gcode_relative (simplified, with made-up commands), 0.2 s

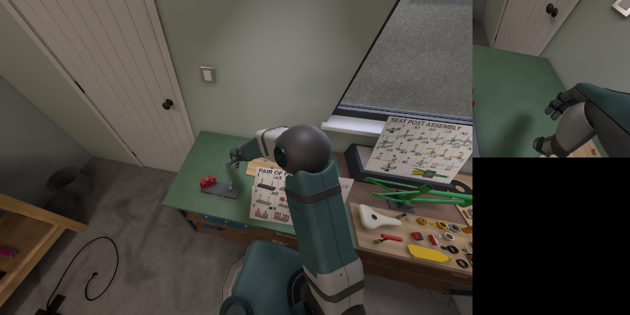R 473 428 151, -2 0 -100, 73 68 -1, 42, tips 15 18 125, 24 75 126, 7 75 125. Base. Head 25 52. Camera 8 205 858, 56 26 -79, 42 -91 0

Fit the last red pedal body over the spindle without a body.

G91 G1 X36.3 Y-30.9 Z-2.5 A-0.3 B-0.1 C-4.3 S42.0
